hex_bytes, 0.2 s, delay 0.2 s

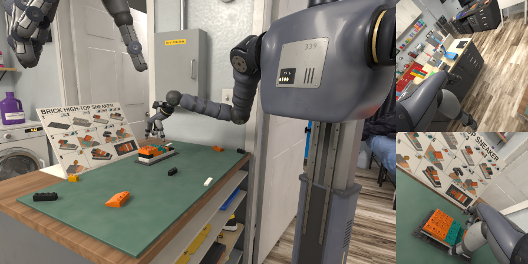R -202 258 1053, 0 100 0, -85 0 52, 62, tips 15 -3 125, 18 100 126, 5 47 96, -10 40 66, -22 39 60. L -126 -27 275, 0 100 0, 84 0 55, 96, tips 15 12 123, 21 -106 124, 4 -106 125, -13 -107 122, -28 -104 102. Base. Camera 371, 0 21 98, 100 -2 0

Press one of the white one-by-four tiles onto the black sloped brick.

80080080080080080042F8008008008008008007FD7F77EB800800800800800800800800800800800800000800800800800800800800800800800800800800800800800800800
